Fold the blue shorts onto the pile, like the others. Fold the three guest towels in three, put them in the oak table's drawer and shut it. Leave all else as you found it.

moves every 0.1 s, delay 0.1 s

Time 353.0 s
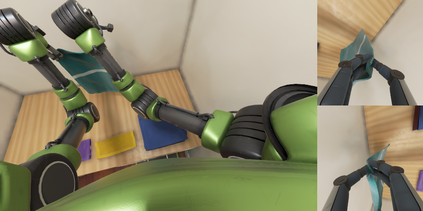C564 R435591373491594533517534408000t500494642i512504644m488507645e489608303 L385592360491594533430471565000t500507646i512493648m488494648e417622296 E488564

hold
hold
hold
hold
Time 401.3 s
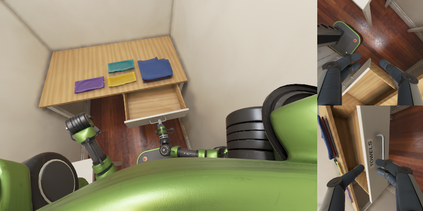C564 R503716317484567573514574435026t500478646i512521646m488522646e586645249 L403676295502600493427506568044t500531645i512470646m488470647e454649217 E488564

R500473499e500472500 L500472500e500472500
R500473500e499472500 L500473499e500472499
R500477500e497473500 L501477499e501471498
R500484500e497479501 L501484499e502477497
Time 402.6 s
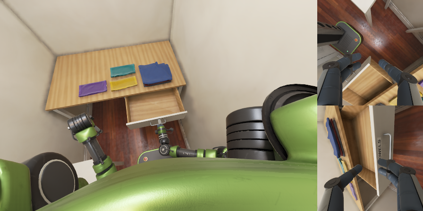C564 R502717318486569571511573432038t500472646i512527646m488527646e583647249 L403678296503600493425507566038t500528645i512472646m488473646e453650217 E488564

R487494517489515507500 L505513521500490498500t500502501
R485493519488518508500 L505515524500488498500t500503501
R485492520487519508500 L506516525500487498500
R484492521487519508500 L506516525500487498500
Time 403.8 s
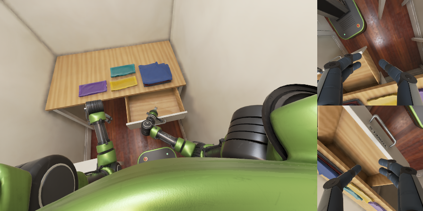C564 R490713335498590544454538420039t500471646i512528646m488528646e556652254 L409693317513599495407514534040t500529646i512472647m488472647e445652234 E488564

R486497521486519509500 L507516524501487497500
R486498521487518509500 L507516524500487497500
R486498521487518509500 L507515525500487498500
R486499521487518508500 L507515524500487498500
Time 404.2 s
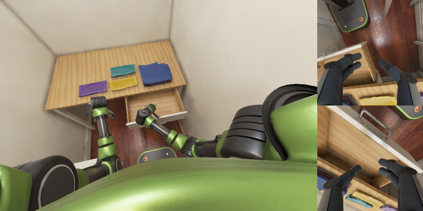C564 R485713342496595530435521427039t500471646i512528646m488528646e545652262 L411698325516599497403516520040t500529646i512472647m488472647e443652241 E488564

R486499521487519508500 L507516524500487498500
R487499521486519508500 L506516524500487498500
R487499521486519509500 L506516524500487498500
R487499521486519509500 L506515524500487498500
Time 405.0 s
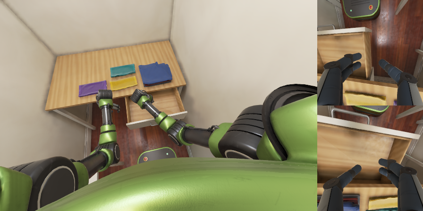C564 R476713355484599504409487461039t500471646i512528646m488528646e526643285 L415709342522598502403522490040t500529646i512472647m488472647e439648259 E488564

R491499515490514507500 L505511518501491499500
R493499510493510505500 L504508512501493499500
R496499506495507504500 L503505508501495499500
hold
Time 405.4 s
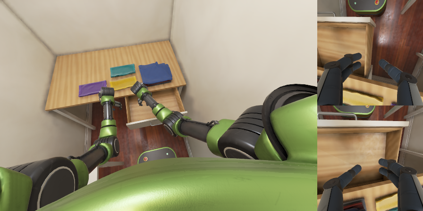C564 R473713359478597496406478475039t500471646i512528646m488528646e523640291 L416713347523597504405524481040t500529646i512472647m488472647e439647263 E488564

R500499501
hold
hold
L501499499
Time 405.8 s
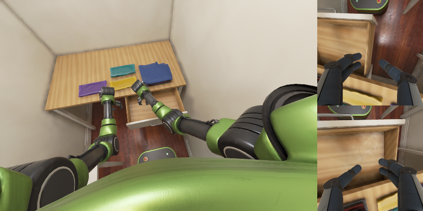C564 R472714360476597495405475479039t500471646i512528646m488528646e522639293 L417714348524597506405524479040t500529646i512472647m488472647e438646265 E488564

hold
B501500500
B504500500
B511501501
B520502502
B528503503
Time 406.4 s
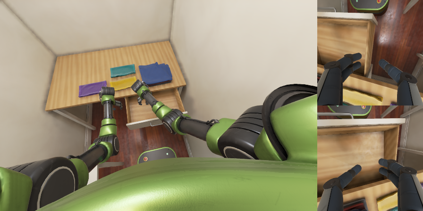C564 R472713361476597495405475479039t500471646i512528646m488528646e522639295 L417713349524597506405524479040t500529646i512472647m488472647e438647266 E488564

L499501503499500500500 B535503503
L500501502 B542504504
B547504505
B551504505
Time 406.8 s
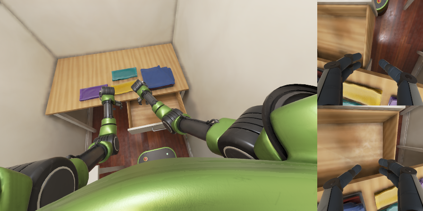C564 R472714361476597495405475479039t500471646i512528646m488528646e521638297 L417714349524597505405524479040t500529646i512472647m488472647e437646268 E488564

B553505505
B555505505
B555505505
B554505505
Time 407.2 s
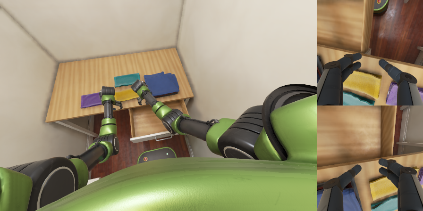C564 R472713361476597495405475479039t500471646i512528646m488528646e521638297 L417714349524597505405524479040t500529646i512472647m488472647e437646268 E488564

B551505505
B548504505
B543504504
B537503504
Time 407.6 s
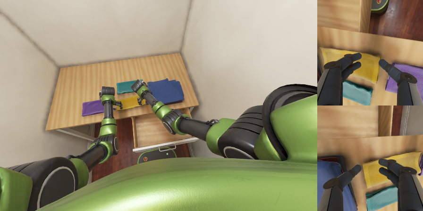C564 R472714360476597495405475479039t500471646i512528646m488528646e522639294 L417714348524597505405524479040t500529646i512472647m488472647e438646266 E488564

B530503503
B523502502
B515501501
hold
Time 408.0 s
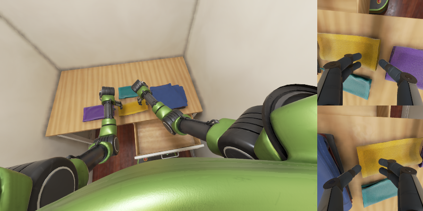C564 R472714360476597495405475479039t500471646i512528646m488528646e523639292 L417714348524597505405524479040t500529646i512472647m488472647e439646264 E488564

hold
hold
L501500499 B501500500
L500503501
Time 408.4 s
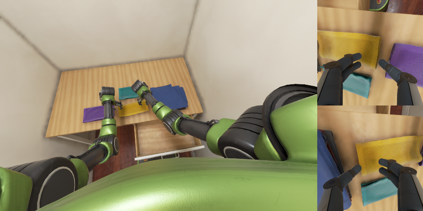C564 R472713360476597495405475479039t500471646i512528646m488528646e522639294 L417713348524597505405524479040t500529646i512472647m488472647e438646265 E488564

L500507503500500501500
L501510503500500502500
L503513501500501503500
L503516500500501503500
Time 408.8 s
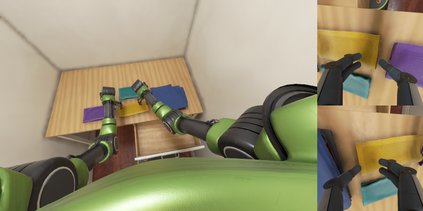C564 R472714360476597495405475479039t500471646i512528646m488528646e522638293 L417716349523597505405524479040t500529646i512472647m488472647e439646265 E488564

L503519500500500503500
L502520501500500504500
L501521501499500504500
L501521501
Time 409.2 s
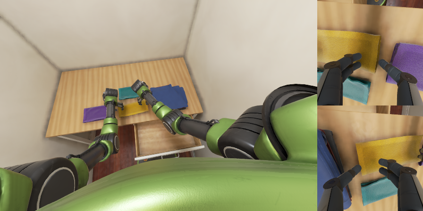C564 R472713361476597495405475479039t500471646i512528646m488528646e522639294 L417722350519598504404520479040t500529646i512472647m488472647e439645268 E488564

L501519499499500503500
L501515499500500503500
L501510499
L501507499
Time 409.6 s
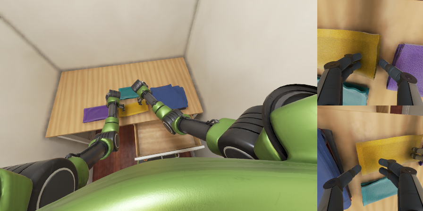C564 R472714360476597495405475479039t500471646i512528646m488528646e522639293 L417728349516599503404516479040t500529646i512472647m488472647e439645269 E488564

hold
hold
hold
Lm500500499
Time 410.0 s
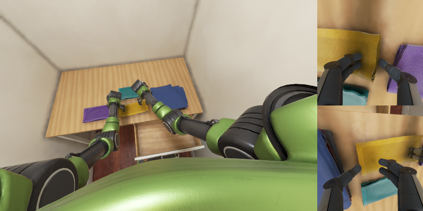C564 R472714360476597495405475479039t500471646i512528646m488528646e522639293 L417730350515599504403516479040t500529646i512472647m488472647e439644270 E488564

hold
hold
hold
Li500500499m500501500
L500500499
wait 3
Lt500495500i500504500m500504500
hold
Lt500495500m500504500
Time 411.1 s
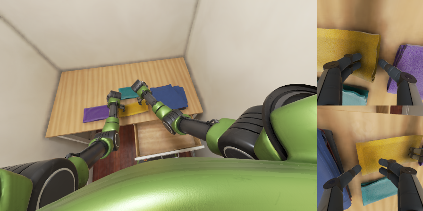C564 R472714360476597495405475479039t500471646i512528646m488528646e522639293 L417730350515599504403516479035t500526646i512474646m488473646e439644270 E488564

Lt500495500i500504500m500504500
Lt500495500m500504500
Lt500495500i500504500m500505500
Lt500495500i500504500m500505500
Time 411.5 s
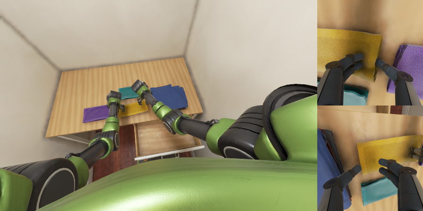C564 R472714360476597495405475479039t500471646i512528646m488528646e522639293 L417730350515599504403516479026t500520646i512476646m488476647e439644270 E488564

Lt500495500i500504500m500505500
Lt500495500i500504500m500505500
Lt500495500i500504500m500505500
Lt500495500i500505500m500506500
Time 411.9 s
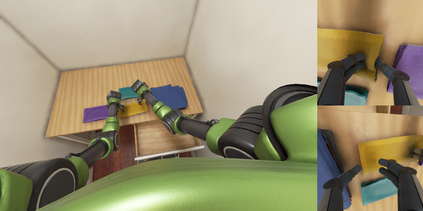C564 R472714360476597495405475479039t500471646i512528646m488528646e522639293 L417730350516599504403516479019t500515646i512479646m488480647e439644270 E488564

Lt500495500i500505500m500506500
Lt500494500i500505500m500506500
Lt500494500i500505500m500507499
Lt500494500i500506500m500508499
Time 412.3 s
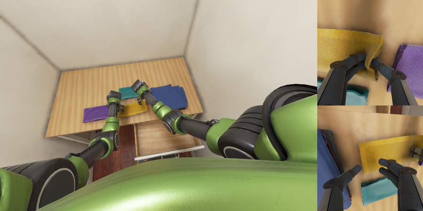C564 R472714360476597495405475479039t500471646i512528646m488528646e522638294 L417730350516599504403516479009t500509646i512482647m488483648e439644270 E488564

Lt500494499i500507499m500508498
Lt500497499i500508499m500503499
Lt500495498i500505498m500506498
Lt500491496i500508497m500510497
L500501498t500486493i500512495m500514495
Lt500485492i500513495m500515494
Lt500486493
hold
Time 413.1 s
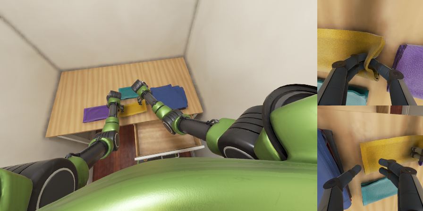C564 R472713360476597495405475479039t500471646i512528646m488528646e522638294 L417730350516599504403516479004t500506646i512485647m488485647e439645270 E488564

hold
R500500499
R500502499
R499506499500500499500
R499510499500500498500
R498514499501501497500
R497517499501501497500
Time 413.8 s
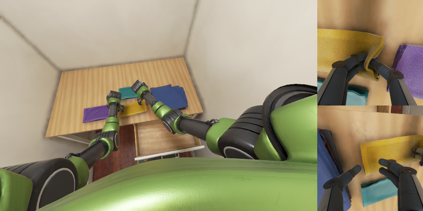C564 R471716360477597495405477479039t500471646i512528646m488528646e521637295 L417730350516599504403516479004t500506646i512485647m488485647e439645270 E488564

R498520498501501497500
R498521498501500497500
R499522499501500497500
R500521499501500497500
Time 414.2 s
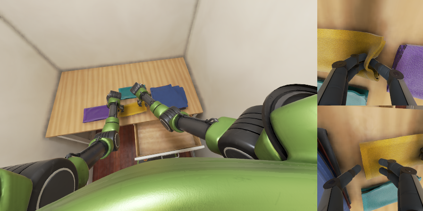C564 R471721360480598496404480480039t500471646i512528646m488528646e518635296 L417730350516599504403516479004t500506646i512485647m488485647e439645270 E488564

R500519499501500497500
R501516499501500497500
R501511499
R501507499
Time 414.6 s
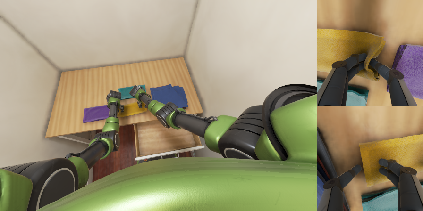C564 R470729360484599497404483479039t500471646i512528646m488528646e513630301 L417730350516599504403516479004t500506646i512485647m488485647e439645270 E488564

hold
hold
hold
hold
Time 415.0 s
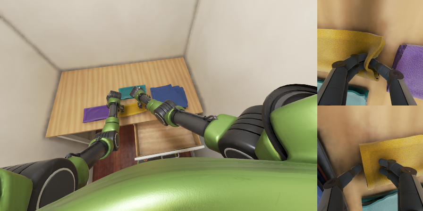C564 R470730360484599497404484479040t500471646i512528647m488528646e512629302 L417730350516599504403516479004t500506646i512485647m488485647e439645270 E488564

Ri500501501
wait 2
R501500498
hold
Rm500501501
R501499498
hold
Ri500501500
hold
Rt500506500i500494500m500494500
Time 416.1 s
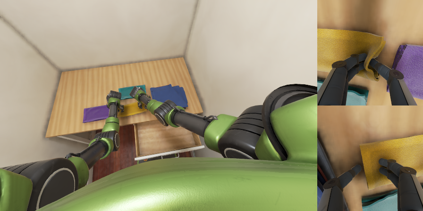C564 R470730360484599497403484479040t500471646i512528647m488528647e512629302 L417730350516599504403516479004t500506646i512485647m488485647e439645270 E488564

R499500498i500494500
R498500498t500506500m500494500
R498499498t500506500i500494500m500493500
R498499498t500506500i500494500m500493500
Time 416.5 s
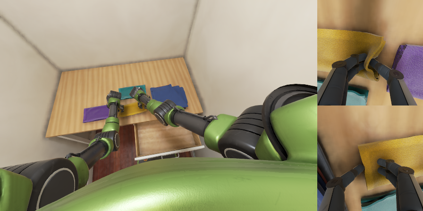C564 R470730360484599497404484479028t500478646i512523647m488523647e512629302 L417730350516599504403516479004t500506646i512485647m488485647e439645270 E488564

R497500498t500506500i500494500m500493499
R497500498t500506500i500493499m500492499
R497500498t500506500i500493499m500492499
R498500498t500506499i500493499
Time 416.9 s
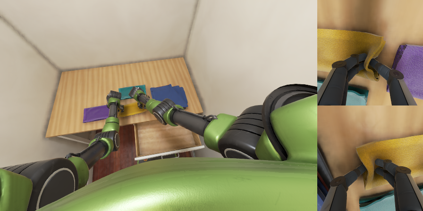C564 R468730360484599497404484479016t500485646i512518647m488518647e510627303 L417730350516599504403516479004t500506646i512485647m488485647e439645270 E488564

R498500497t500506499m500493499
R498500497t500506500i500494500m500493500
R498500497i500494500
R498500498t500506500i500494500m500493500
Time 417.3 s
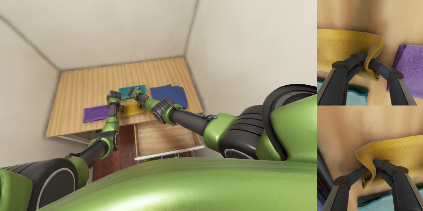C564 R467730360484599497404484479008t500489646i512515647m488514648e509626303 L417730350516599504403516479004t500506646i512485647m488485647e439645270 E488564

R499501497t500502499i500493499m500492499
Ri500495499m500495499
Rt500509496i500494498m500493497
R501501498t500515494i500491496m500490495
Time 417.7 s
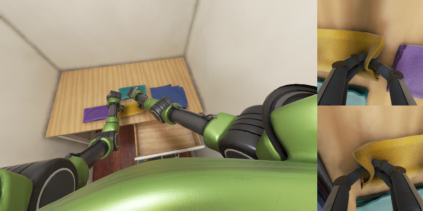C564 R466730360484599497404484479006t500487647i512512647m488510648e508625304 L417730350516599504403516479004t500506646i512485647m488485647e439645270 E488564

Rt500519492i500488495m500488494
hold
hold
Rt500516493
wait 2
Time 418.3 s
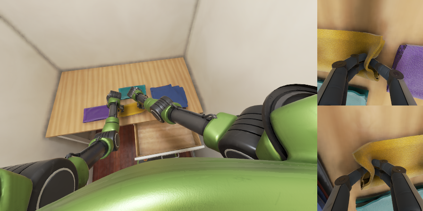C564 R466730360484599497403484479003t500490646i512511647m488511647e507624305 L417730350516599504403516479004t500506646i512485647m488485647e439645270 E488564

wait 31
R502500498 L500500499
R502499498 L500499499
R502497498500500501500 L500496499500500499500
R502494498500500502500 L500494498500500498500
R502490499499500503500 L500491498500500497500
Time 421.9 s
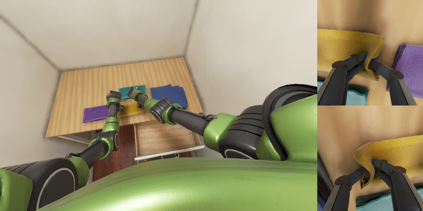C564 R466729359483599497404483479003t500491646i512511647m488511647e509627303 L417729349516599504404517479003t500506646i512485647m488485647e439645269 E488564

R503487499499500504500 L500488498501500497500
R503485499499500504500 L500485499501500496500
R503485498499500504500 L500485499501500496500
R502487499499500504500 L500486499
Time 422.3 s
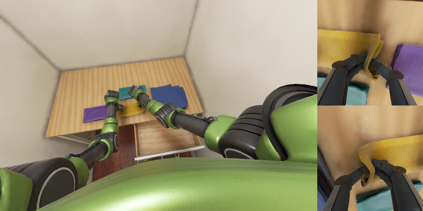C564 R467726359480598496404480480003t500491646i512511647m488511647e513631299 L417726349520598505404520479003t500506645i512485647m488485647e439645268 E488564

R502488499 L501489499501500497500
R501491499500500503500 L500492498
R501494499 L500494499
L500496499500500499500
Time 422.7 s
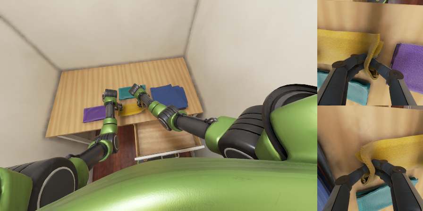C564 R467722359477597495405476480003t500491646i512511647m488511647e517634297 L417722349523597505405523480003t500505645i512485647m488485647e438646267 E488564

hold
hold
hold
R501498499 L501498499
R502496499 L501497499
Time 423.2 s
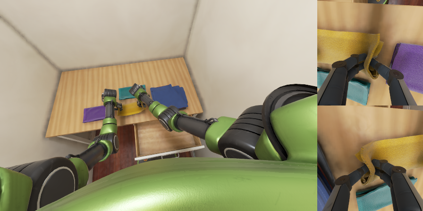C564 R467722359476597495405476480003t500491646i512512647m488511647e517635296 L417722349523597505405524480003t500505645i512485647m488485647e438646267 E488564

R502494498 L501494498
R502491498500500501500 L501492498500500499500
R502488498 L501488497
R502485497499500502500 L501485497501500498500
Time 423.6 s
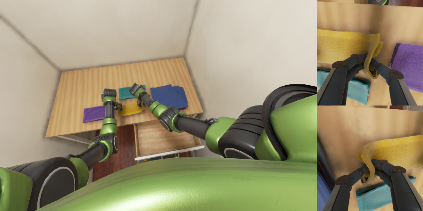C564 R467720359476597495405476480003t500491646i512512647m488511647e518636296 L417721349524597505405524480003t500505645i512485647m488485647e438646266 E488564

R502484497 L501483497
R502483497499500502500 L501483497501500498500
R502485498 L501485497
R502487498 L500487497
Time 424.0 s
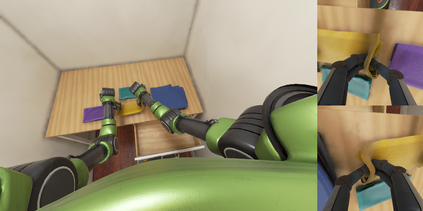C564 R467715358474596495406474480003t500491646i512512647m488511647e520638294 L417715348526596506406526480003t500505645i512485647m488485647e438647264 E488564

R501490499500500501500 L500490498500500499500
R501493499 L500493499
hold
hold
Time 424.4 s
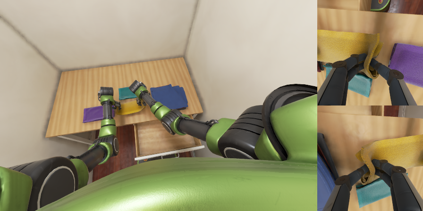C564 R467713358473596494406473480003t500491646i512512647m488511647e521638293 L417713348527596506406527480003t500505645i512485647m488485647e438647264 E488564

hold
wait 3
R502499496 L502499496
R503499492 L503499492
R506499485 L505499485
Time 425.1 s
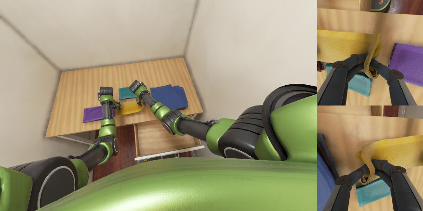C564 R467712357473596494406473480003t500491646i512512647m488511647e522639292 L417712347527596506406527480003t500505645i512485647m488485647e438647263 E488564

R508499478 L508499478
R513500470501500500500 L512500469501500500500
R516500463 L516500462
R520501460502500501500 L520501459502500500500
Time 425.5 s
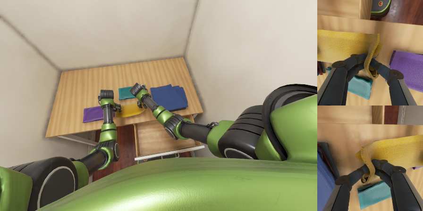C564 R470712350473596495406473480003t500491646i512512647m488511647e527643285 L420713339527596507406527480003t500505645i512485647m488485647e441650254 E488564

R522501459 L522501459
R524502460 L523501461
R524502462501500500500 L524501462501500500500
R525502464501500500500 L525502465
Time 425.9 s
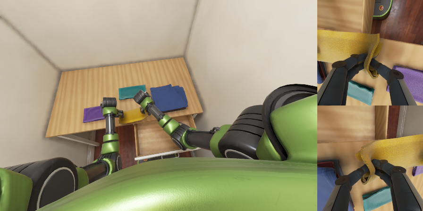C564 R477713338472596497406472479003t500491646i512512647m488511647e536649274 L427713327526596508406528480003t500505645i512485647m488485647e444652241 E488564

R525502466 L525502466501501501500
R528502467501501501500 L527502468502501501500
R530503468502501501500 L530503469
R534503469 L534503470502501500500
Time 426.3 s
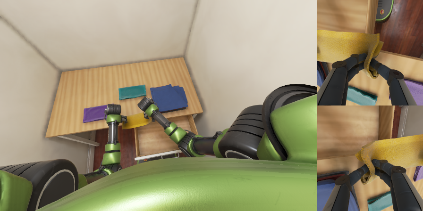C564 R485714327472596498406472479003t500491646i512512647m488511647e546652263 L435714317525596510405527481003t500505645i512485647m488485647e446652229 E488564

R537504471502501500500 L537504472
R540504473 L539504474502501500500
R542505475502501500500 L541505476502501500500
R543506477 L541506478502501500500
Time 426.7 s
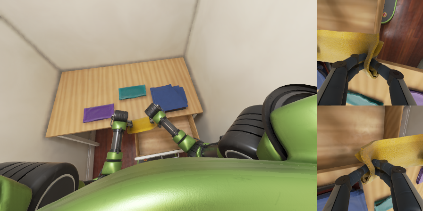C564 R495715320472596500406472480003t500491646i512512647m488511647e553652256 L445715310525596511405527483003t500505645i512485647m488485647e445652222 E488564

R542507479502501500500 L541507480
R540507481502501500500 L539508483502501499500
R538509484502501500500 L537509486502501500500
R537513487502501500500 L536513490502501500500
